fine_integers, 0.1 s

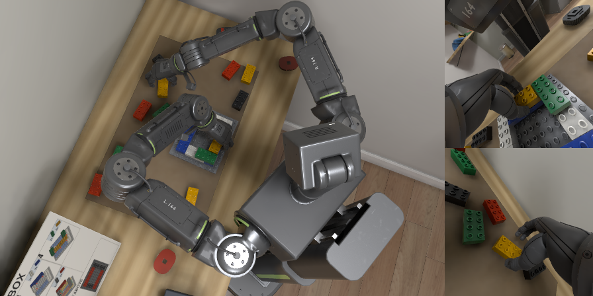R 577 -64 49, 0 0 -100, 75 66 0, 49, tips 13 8 104, 20 71 106, 5 70 105, -8 34 55, -18 33 50. L 314 -37 57, 0 0 -100, 95 32 0, 27, tips 12 -19 104, 20 -58 105, 5 -58 105, -9 -36 47, -18 -35 43. Base. Camera 137 322 1346, 12 -27 -96, -73 -67 10
57705,-6436,4947,12890,28640,-66,4945,1311,843,10441,2029,7054,10563,526,7041,10503,-823,3394,5536,-1813,3284,5023,31407,-3655,5716,-18260,-25535,-10,2658,1157,-1868,10441,1975,-5774,10537,493,-5799,10527,-893,-3596,4733,-1850,-3542,4307,0,0,0

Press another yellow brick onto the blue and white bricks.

57690,-6346,3076,12775,28710,-67,4055,1211,1343,10441,2030,6713,10562,527,6619,10499,-822,3384,5494,-1797,3286,4968,31293,-3493,5667,-18144,-25606,-9,1181,1271,-3484,10048,1889,-4953,10346,468,-4948,10245,-910,-3620,4723,-1820,-3544,4308,1,-6,-1
